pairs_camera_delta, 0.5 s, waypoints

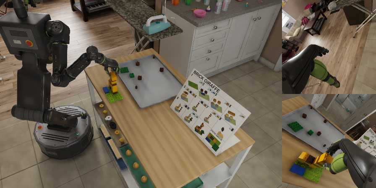R -185 -133 1442, 2 73 69, 91 -30 29, 25, tips 15 26 124, 24 66 125, 6 66 125, -10 43 56, -22 42 51. L -900 -696 1808, 0 73 69, -20 67 -71, 96, tips 15 12 123, 21 -106 124, 4 -106 125, -13 -107 122, -28 -104 102. Base. Camera 1070, 0 -73 -69

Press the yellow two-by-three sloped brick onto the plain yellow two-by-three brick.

R: position x=+1 y=-2 z=-2 rotation rx=+0.1 ry=-0.3 rz=+0.3 grip=+13 thumb thumb_x=+0 thumb_y=-7 thumb_z=+0 index index_x=+0 index_y=+9 index_z=+0 middle middle_x=+0 middle_y=+8 middle_z=+0 ring ring_x=+0 ring_y=-1 ring_z=+2 little little_x=+0 little_y=-1 little_z=+1 | L: position x=+3 y=+0 z=-1 rotation rx=+0.0 ry=-0.1 rz=+0.1 | base forward=+0 left=+1 turn_left=+0.0
